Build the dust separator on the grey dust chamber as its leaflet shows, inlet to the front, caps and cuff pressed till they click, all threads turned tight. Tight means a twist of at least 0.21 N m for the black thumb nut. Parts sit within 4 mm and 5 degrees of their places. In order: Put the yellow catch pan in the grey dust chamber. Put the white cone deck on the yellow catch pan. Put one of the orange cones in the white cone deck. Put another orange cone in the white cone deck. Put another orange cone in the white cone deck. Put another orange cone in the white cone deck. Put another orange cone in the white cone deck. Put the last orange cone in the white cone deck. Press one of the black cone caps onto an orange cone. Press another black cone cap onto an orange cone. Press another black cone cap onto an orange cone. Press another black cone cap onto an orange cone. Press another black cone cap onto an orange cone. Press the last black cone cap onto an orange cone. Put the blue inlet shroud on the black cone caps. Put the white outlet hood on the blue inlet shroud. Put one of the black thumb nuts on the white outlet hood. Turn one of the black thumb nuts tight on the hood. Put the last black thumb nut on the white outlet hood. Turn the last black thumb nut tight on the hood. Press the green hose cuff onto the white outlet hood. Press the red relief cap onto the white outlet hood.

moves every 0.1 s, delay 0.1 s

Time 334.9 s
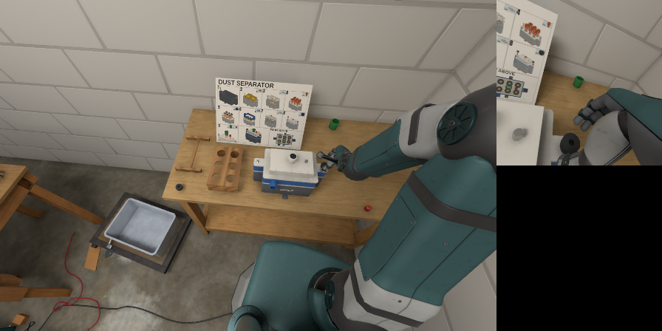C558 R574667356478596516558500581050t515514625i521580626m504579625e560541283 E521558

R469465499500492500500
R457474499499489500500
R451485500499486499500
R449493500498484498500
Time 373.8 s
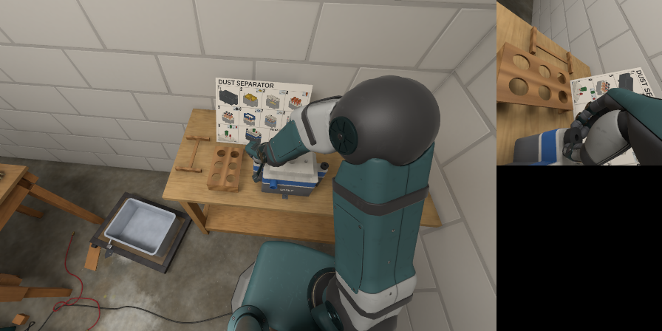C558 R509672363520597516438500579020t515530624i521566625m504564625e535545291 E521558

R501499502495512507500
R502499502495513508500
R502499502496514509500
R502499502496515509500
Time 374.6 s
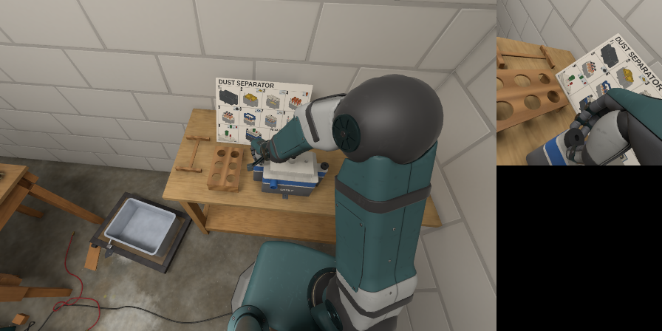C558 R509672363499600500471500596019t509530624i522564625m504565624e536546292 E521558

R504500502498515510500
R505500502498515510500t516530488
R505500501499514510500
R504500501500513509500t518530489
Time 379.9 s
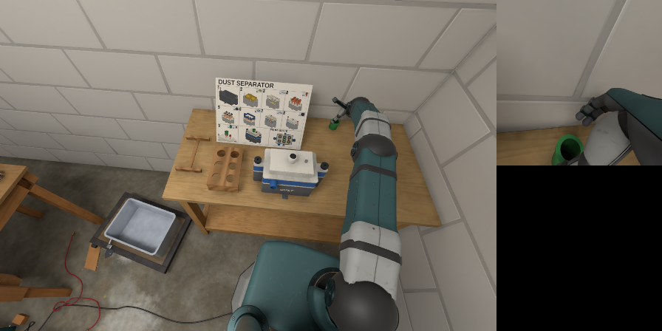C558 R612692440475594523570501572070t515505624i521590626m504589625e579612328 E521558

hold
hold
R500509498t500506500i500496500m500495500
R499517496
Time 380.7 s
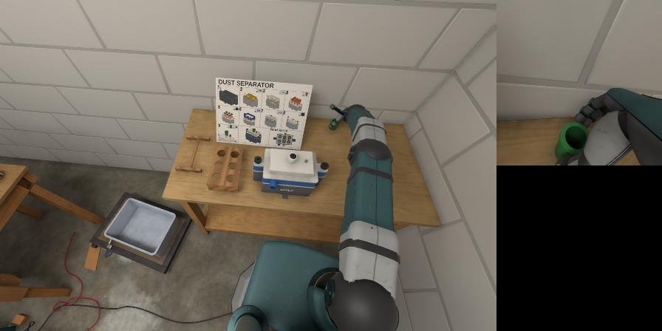C558 R612700439476594523570500572060t515510624i521586626m504584625e579617328 E521558

Rt500507500i500495500m500497500
R500500500t500504500i500496500m500495500
Ri500495500
Rt500503500i500495500m500495500
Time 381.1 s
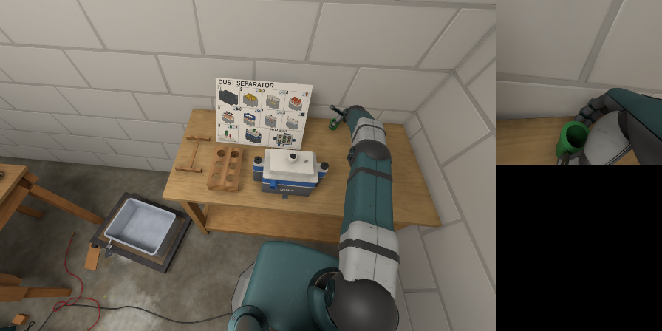C558 R612700439476594523570500572050t515516624i521581626m504581625e579617328 E521558

Rt500503500i500495500m500495500
Rt500503500i500494500m500495500
Rt500503500i500494500m500495500
Rt500504500i500494500m500495500
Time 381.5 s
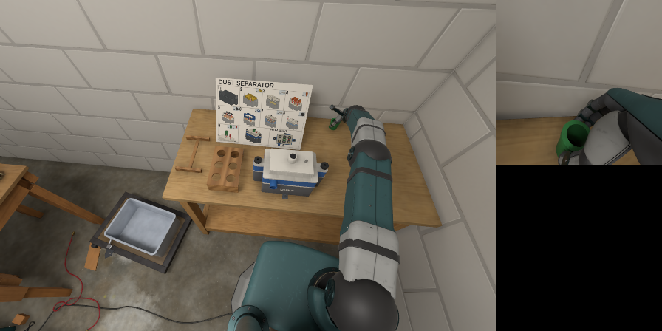C558 R612700439476594523570500572041t515519624i521575626m504575625e579617328 E521558

Rt500499500i500499500m500495500
Rt500501500i500498499m499500500
Rt501511498i500492498m500498499
Rt502523495i499485496m500495498
Rt502530491i499481495m501491497
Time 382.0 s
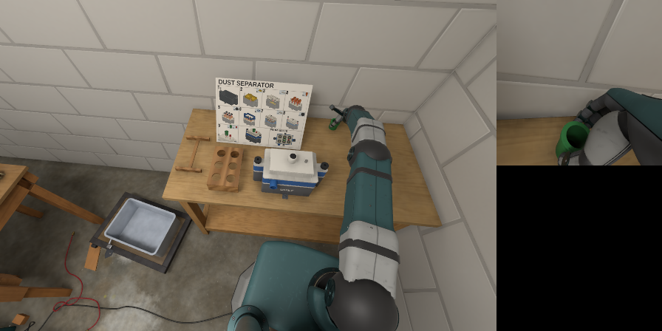C558 R612700439476594523570500572038t515519624i521572625m504572625e579617328 E521558

R500499500t502527492
R500493500t502527492i499480495m500490497
R500487500
R500489500t502519496i499485497m500492498
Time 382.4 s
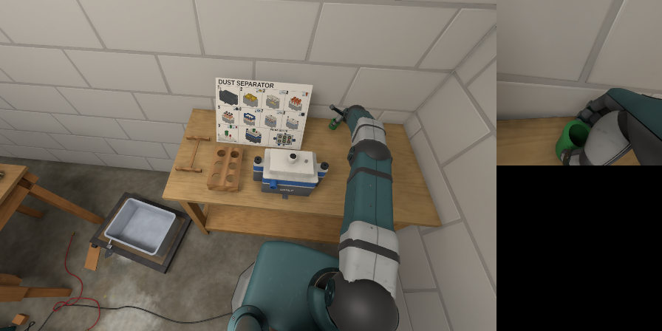C558 R612700439476594523570500572034t515523624i521571625m504572625e579616328 E521558

Rt502518496i500486497m501493498
R500500500500500500500
hold
R500498499
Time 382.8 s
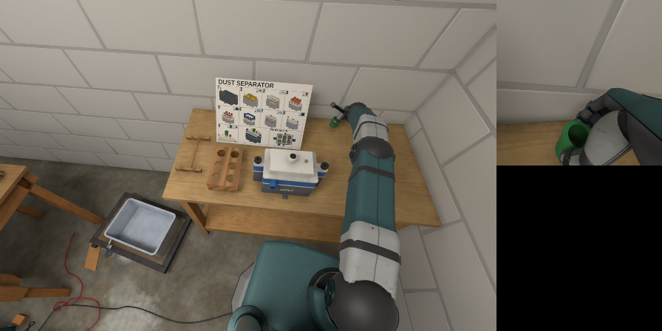C558 R612697439476594523570500572034t515522624i522570626m504571625e579614328 E521558

R498490496
R494480492500499500500
R486471484t502521495i499486496
R478467475500498500500t502522495i499485496m500492498
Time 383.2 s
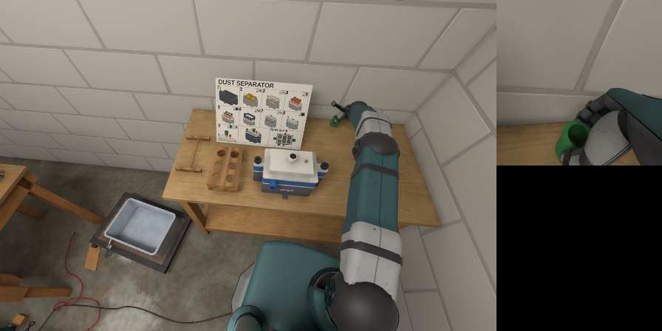C558 R611693438476594523570500572034t515522624i522570626m504571625e579607327 E521558

R471466469500497500500t502525493i499483495m500491497
R467468465499497500500t503528492i498481495m500490497
R466471463499497500500
R465473462499496500500
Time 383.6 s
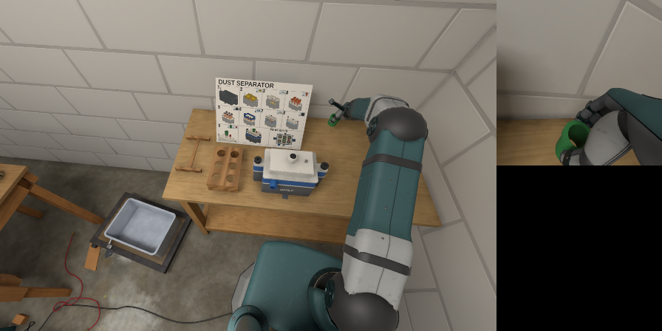C558 R601680426475594523567499574034t515522624i522570625m504571625e574581321 E521558

R464474462499496500500
R463474461499496500500
R463475461499496501500
R462476461499495501500
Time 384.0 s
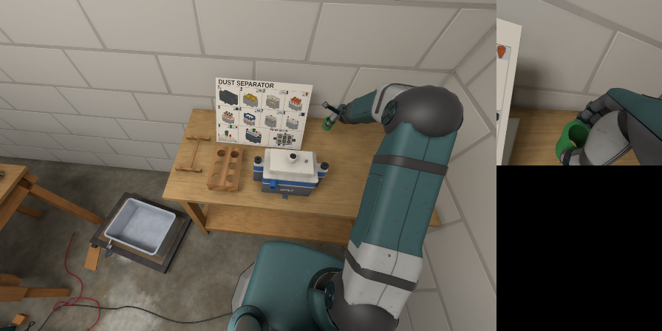C558 R587669410475594522563499577033t515522624i521570626m504571625e567562310 E521558

R463476462499495500500
R463476462499494500500
R463477461499494500500
R461477461499494501500
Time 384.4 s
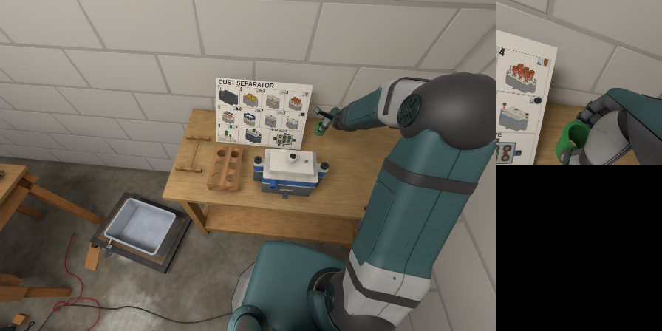C558 R572659393473594521558499582033t515522624i521570626m504571625e560548296 E521558

R461478461499494501500
R461479461499493501500
R461482460499492500500
R461486460499492500500
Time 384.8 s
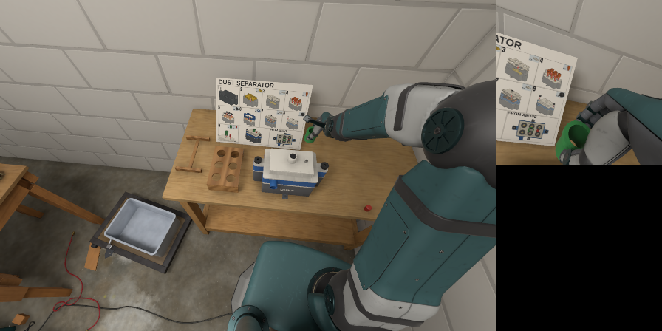C558 R557649377471594518551499586033t515522624i521570626m504571625e554538280 E521558

R465496465499493501500
R471506472499494501500
R482513485499496500500
R491515495t502524493i500483495m501492497
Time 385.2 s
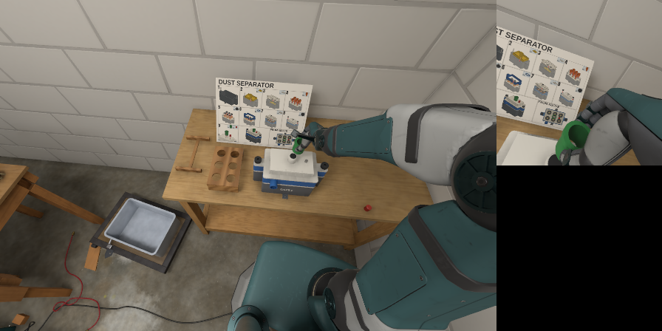C558 R544647362470594515542499591033t515522624i521570626m504571625e550534267 E521558

R496511499t501519495i500487496m501494498
hold
R499500500500500500500i499487497
hold
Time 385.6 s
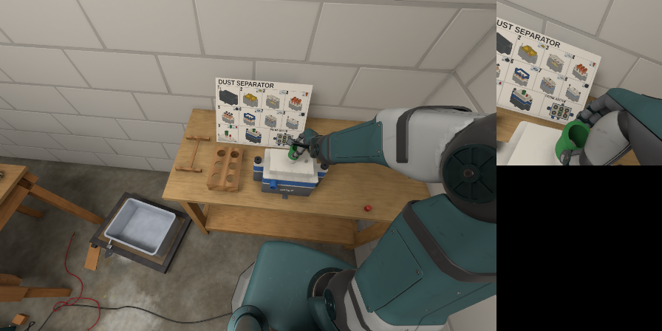C558 R542652360469594514540500592034t515521624i521570625m504571625e550535270 E521558

hold
hold
R500501500
R500503500
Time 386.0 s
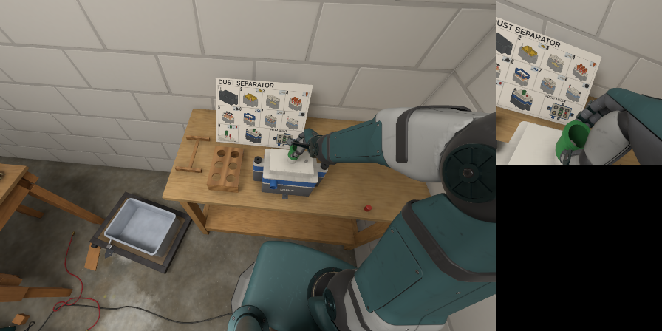C558 R542652360469594514540500592034t515522624i521570626m504571625e550535270 E521558

R500504500
R500504500
R500503499
hold
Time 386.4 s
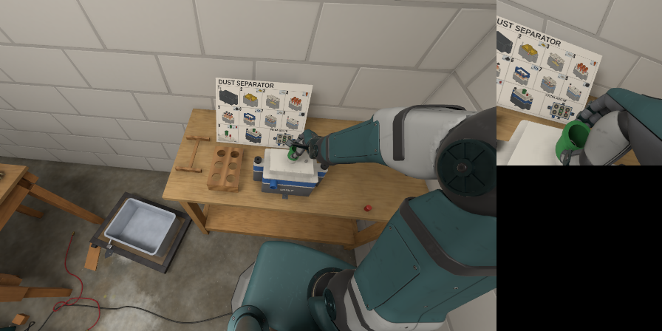C558 R542653360469594514540500592034t515522624i521570626m504571625e550535271 E521558

hold
hold
R500505500t503519496m500493498
R500510500
R500513500
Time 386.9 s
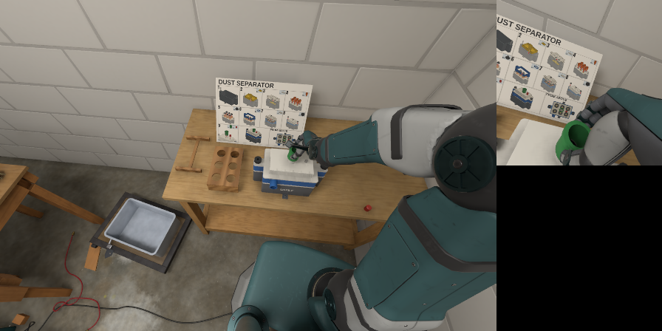C558 R542655360469594514540500592034t515522624i521570626m504571625e550536272 E521558

R500512500
R500512500
R500512500
R500512500
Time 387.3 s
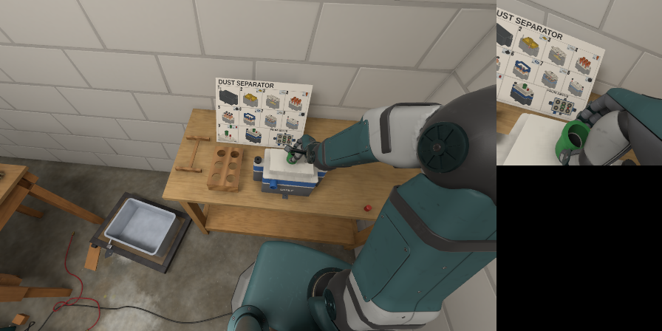C558 R542660360469594514540500592034t516522624i521570626m504571625e550537277 E521558

R500512499t500521495i500486496
R501512499t500524494i499484496m500493499
R500509499t500526493i499483495
R500502499t500528492i499482495m500492498
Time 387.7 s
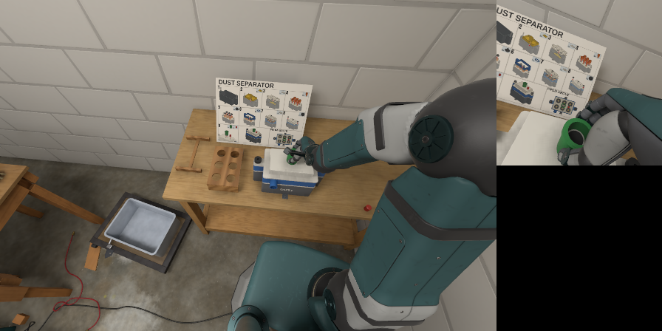C558 R542662361469594515540499592033t518522624i522569625m504570624e550539281 E521558

R501498499
R501494499t500527492
R500492499
R500493499
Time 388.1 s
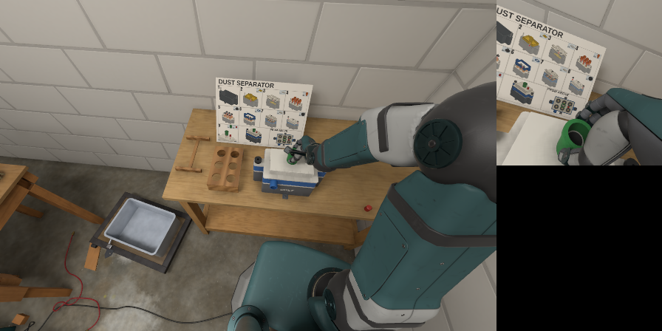C558 R542660360469594514540500592033t517522624i522569625m504570625e550538278 E521558

hold
hold
Rt501524493i498484495
R501500500t501518495i498487496m500494498
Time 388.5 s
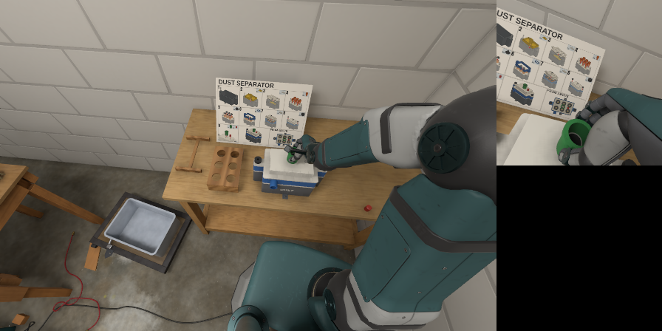C558 R541659360469594514540500592033t517522624i522569625m504571625e550537277 E521558

R501503500t501520495i498486496m500493498
R501507500t501523494i499484496m501492498
R500510499t501522494i499486496m501493498
R500511499t501523494i499484496
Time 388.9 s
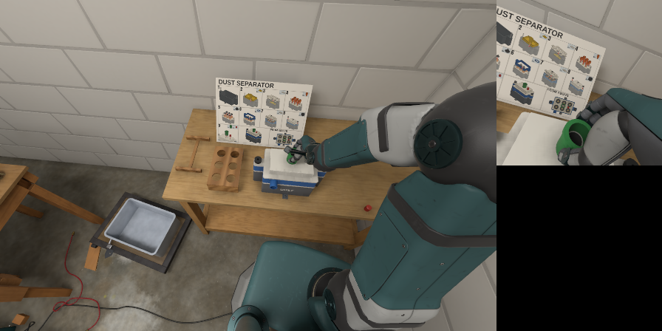C558 R542661360469594514540500592033t518522624i521569625m504570625e550538278 E521558

R501511499t501526492i499483494m500492497
R501513499t500527492i499482495
hold
hold
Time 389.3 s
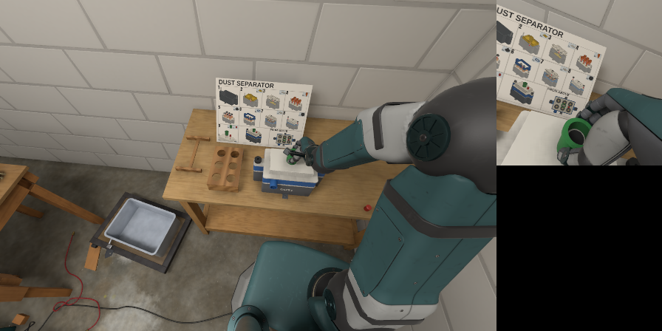C558 R542663361469594515540499592032t519522624i522569625m504570624e550539282 E521558

R501505499
R501500499
R501496499
R501492499
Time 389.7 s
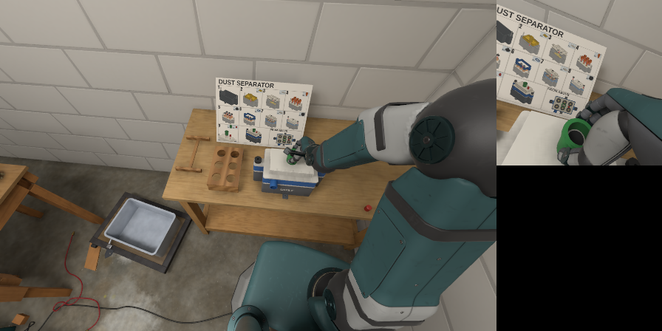C558 R542662360469594514540499592033t518522624i522569625m504570624e550538280 E521558

hold
R501493499
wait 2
R501497499
R501499499t500521494i499486496m501493498
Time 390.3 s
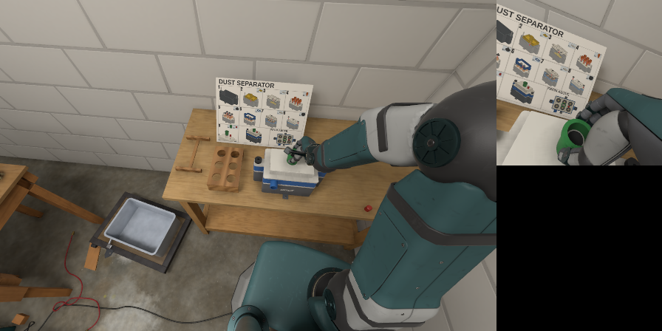C558 R542661360469594514540500592033t518522624i522570626m504571625e550538278 E521558

R501499499t500507499i500495499m500498500
Rt500499500i500501500m500501500
Rt499497500i500503500m500504500
Rt499496500i500505500m500505500
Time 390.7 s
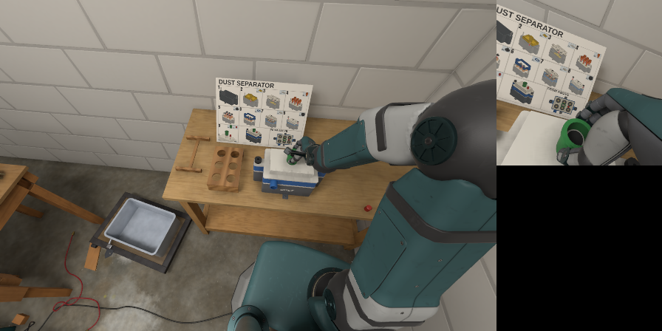C558 R542662360469594514540499592035t519520625i522570626m504571625e550538279 E521558

Rt497491500i499511500m500510500
R499500500t497493499m500506500
Rt498496500i499505500m500504500
Rt499500500
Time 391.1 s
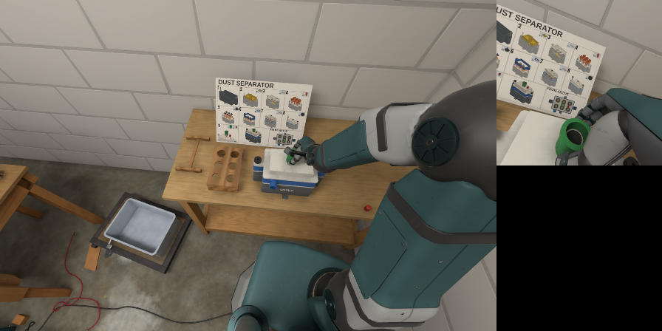C558 R542661360469594514540500592052t517513624i521580626m504580625e550538279 E521558

Rt499501500
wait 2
R500490500t500503500i500498499m500499500
R501478500t500512499i500492499m500496500
R506466497500501500500t500505500i500497500m500498500
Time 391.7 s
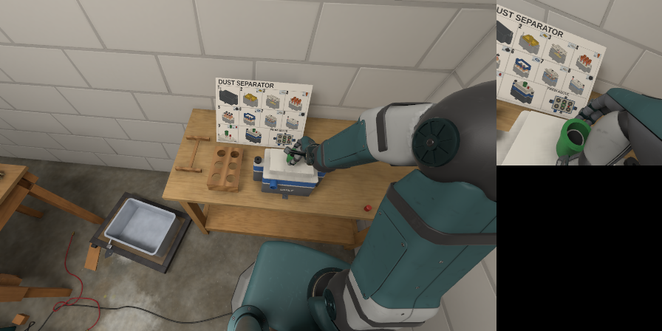C558 R541660360469594514540500592052t515514624i521580626m504580625e550538278 E521558

R514462494500503500500t501513498i500492499m500495499
R528471488499505498500t500495500i500503500m500501500
R541486483497505496500
R548502481496505494500
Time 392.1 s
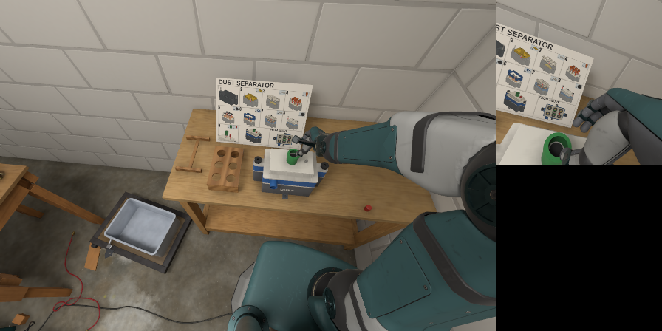C558 R547647358471594515544499590036t516524623i521573625m504576625e551533263 E521558

R549514481496504493500
R549522481496504493500
R549525481497505494500
R549527480497506494500
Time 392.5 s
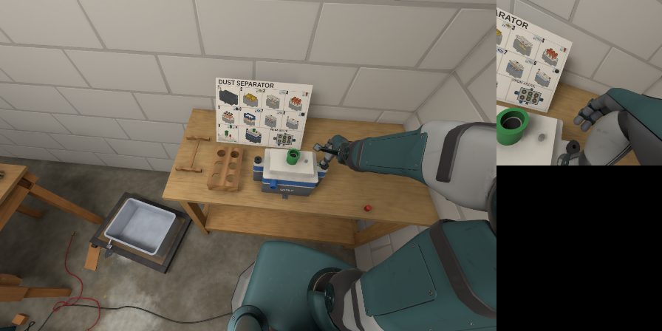C558 R566651350480597511550500587048t515516624i521578625m504578625e553533261 E521558

R549527480497507495500
R548528480497507495500
R548529480497506495500
R548529480496506495500
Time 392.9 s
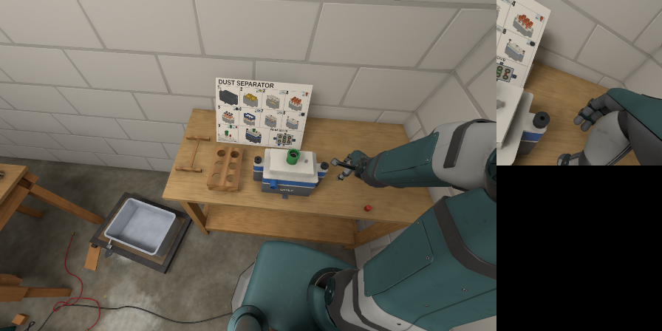C558 R585662342487599509557500582048t515516624i521578625m504578625e560535269 E521558

R548529481496506495500
R547531481496504494500
R546532481496503494500
R544534481497504495500
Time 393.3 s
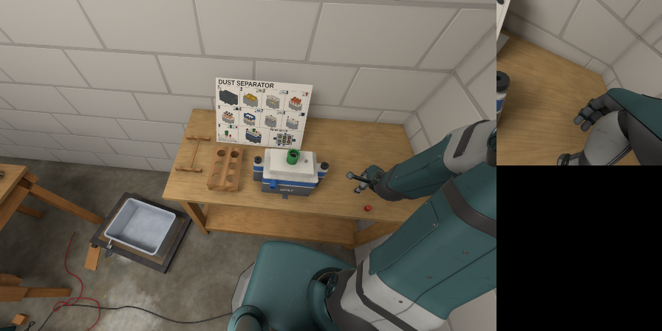C558 R603674335495600504563500577048t515516624i521578625m504578625e571541279 E521558

R541536482498505496500
R533538485498505498500
R525537489499505499500
R514530493
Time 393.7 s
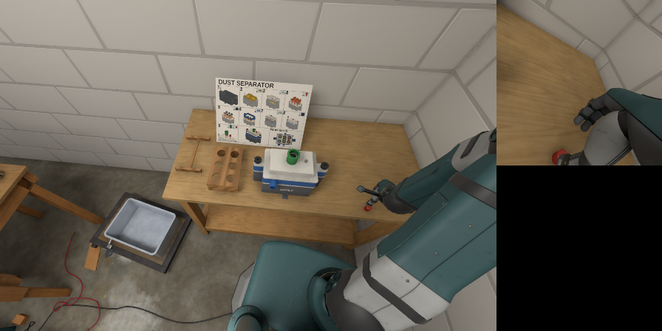C558 R619688328499600500568500573048t515516624i521578625m504578625e586551287 E521558

R506522496
R502512498
hold
hold
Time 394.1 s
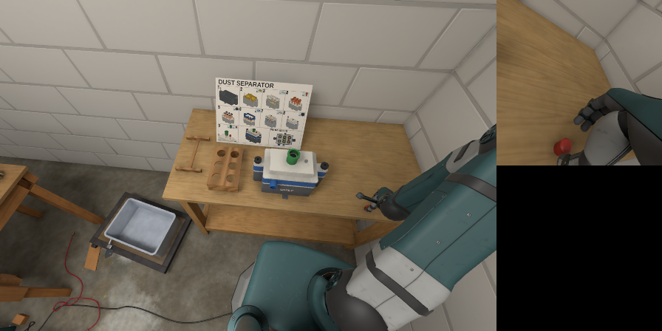C558 R623698327500600500570500571048t515516624i521578625m504578625e593558292 E521558

hold
R500508499t500505500i500495500m500495500
R500516499
R500518499
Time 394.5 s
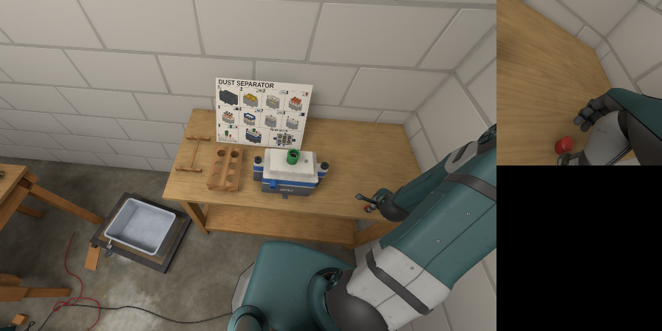C558 R623700326500600500570500571044t515517624i521576625m504576625e594559292 E521558

R500514500i500499500m501500500
R499508499t500508499i500495499m500498499
Rt500502500i500498500m500499500
Rt501510498i500493499m500495499
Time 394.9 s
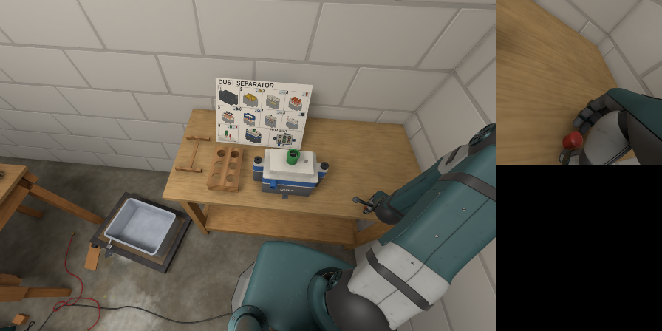C558 R623705326500600500570500571034t515523623i521572625m504573625e597565295 E521558

R500500500t500500501i500500501m500500501
Rt500508499i500495500m500498500
Rt499499502i500498501m500497501
Rt499502501i500496500m500496500
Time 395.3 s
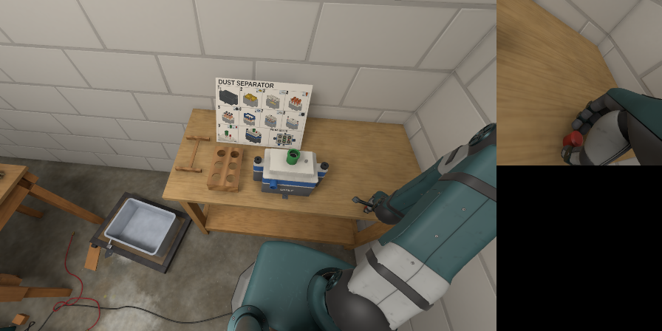C558 R623705326500600500570500571026t516528623i521568625m504571625e597565295 E521558

Rt500501501i500496500m500496500
Rt500504500i500495500m500495500
Rt500505500
Ri500496500m500496500
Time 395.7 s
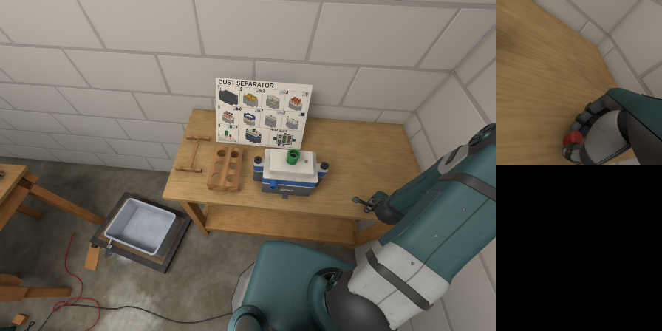C558 R623705326500600500570500571019t515530624i521563625m504566625e597565295 E521558

Rt500499500i500501500m500495500
Rm500495500
Rt500506498i500496499m500499499
Rt501516495i500490497m500499498
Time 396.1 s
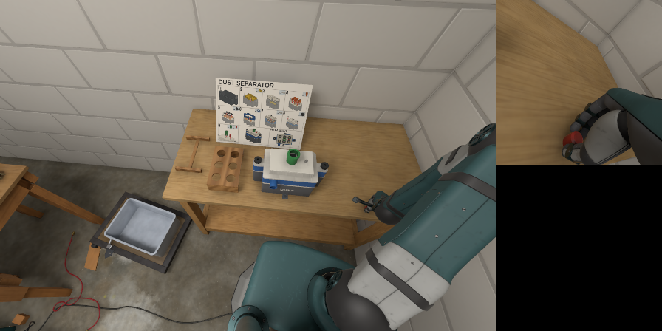C558 R623705326500600500570500571018t515529625i521563625m504561626e597565295 E521558

R500499500t501517495m500499498
R500493500t501517495i499490497m500496498
R500488500t502516495m500494498
R500490500i499489496
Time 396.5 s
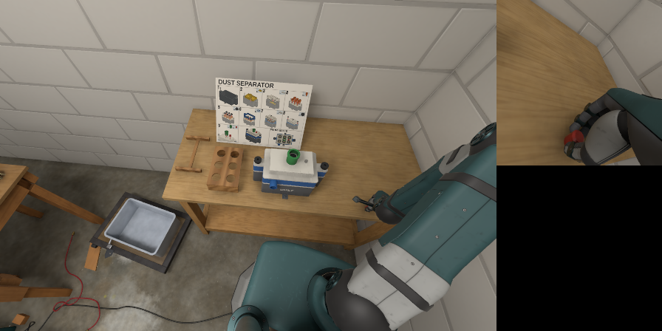C558 R622703326500600500570500571014t514533624i521562625m504563625e597564295 E521558

hold
hold
hold
R498490501t502517495i499489497m501494498
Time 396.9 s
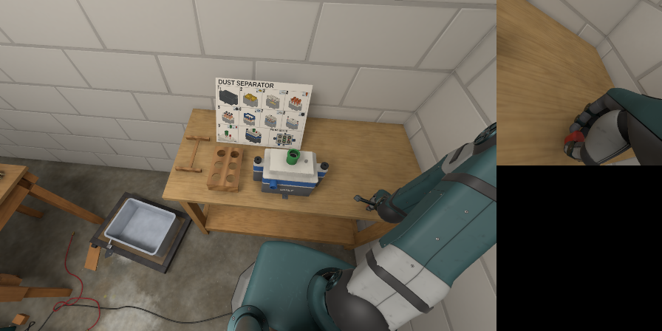C558 R622701326500600500570500571013t515534624i521560625m504563625e595562294 E521558

R494479503500499500500
R484470507500496500500t502517494i499489496
R474466512500493500500t502518494i499488495m500493497
R467465516500490500500t502519493i499487495m500492497
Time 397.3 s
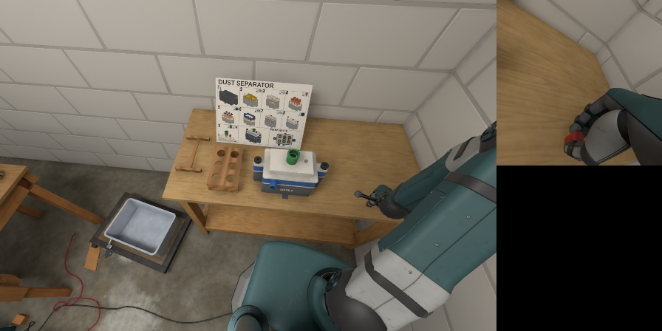C558 R618692328500600500567500574013t515534624i521561625m504563625e590555291 E521558

R461466519500488500500t503521492i499486495
R457468520500487500500m501492497
R455470521500487501500
R454472522500487501500
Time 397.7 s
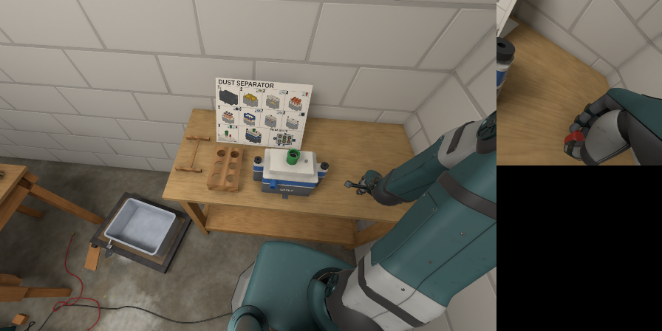C558 R603678335501600500554499584013t515534624i521561625m504563625e575544284 E521558

R453472523500486501500
R453473523500486501500
R452473523500486501500
R452474522500486501500
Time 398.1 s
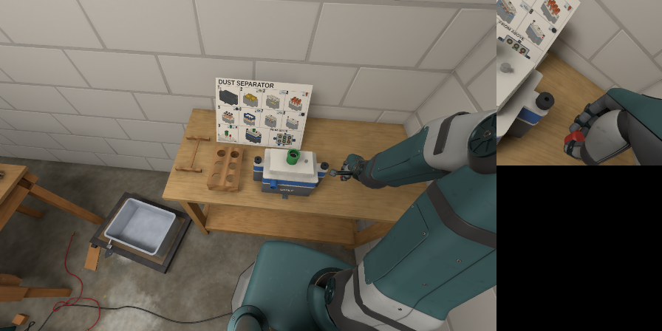C558 R585667344501600500536500593013t515534624i521561625m504563625e563538277 E521558

R451474523500486501500
R450477524500486501500
R450482523500487501500
R456495520500489501500
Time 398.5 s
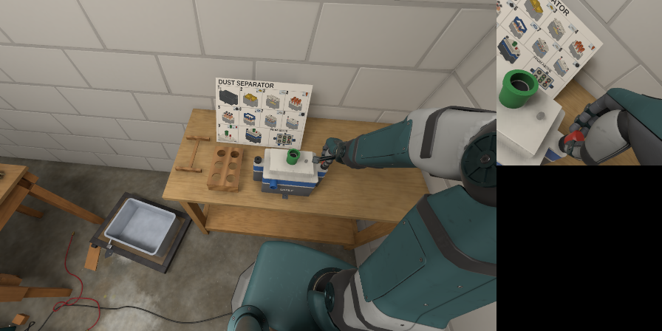C558 R566657353501600500517500599013t515534624i521561625m504563625e555535271 E521558

R465507516501491501500
R478515510
R490515504
R496510500
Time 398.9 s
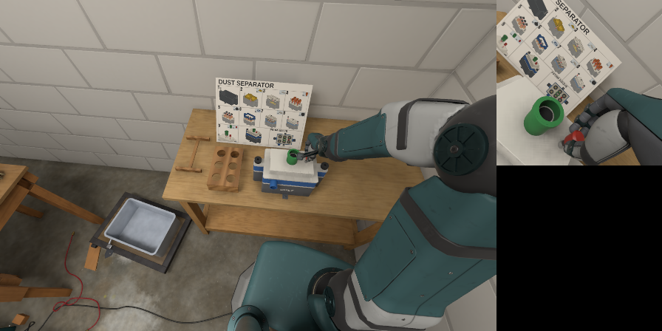C558 R555660358500600500507500600013t515534624i521561625m504563625e552537275 E521558

hold
hold
hold
R500502501
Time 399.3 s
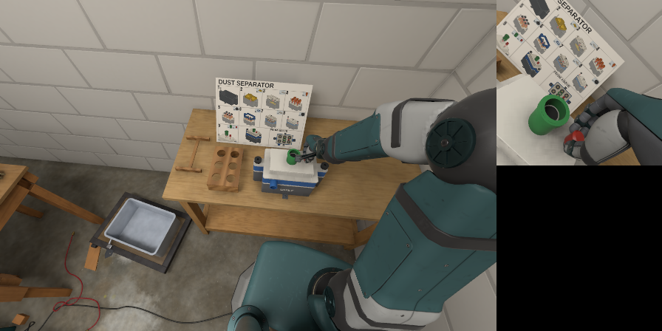C558 R554661358500600500507500600013t515534624i521561625m504563625e552537278 E521558

R500504501
R500505500
R500504500
R500503500
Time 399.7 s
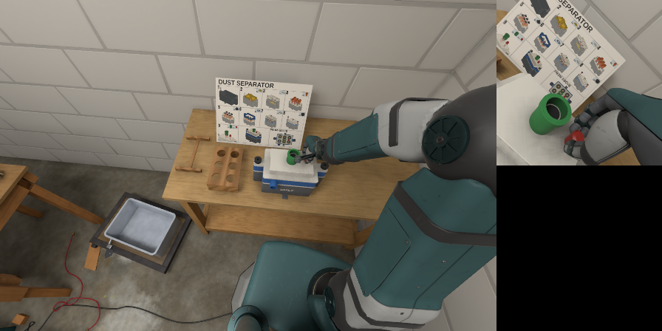C558 R554663359500600500507500600013t515534624i521561625m504563625e552538279 E521558

hold
R500500500
hold
R500500500
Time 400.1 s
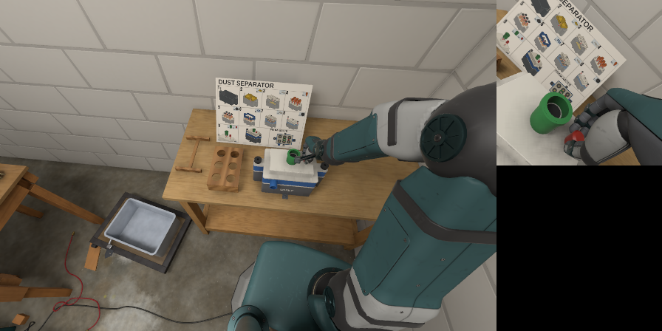C558 R554663359500600500507500600013t515534624i521561625m504563625e552538280 E521558

R500504500
R500508500t502520492i499485494
R500509500
R500510500
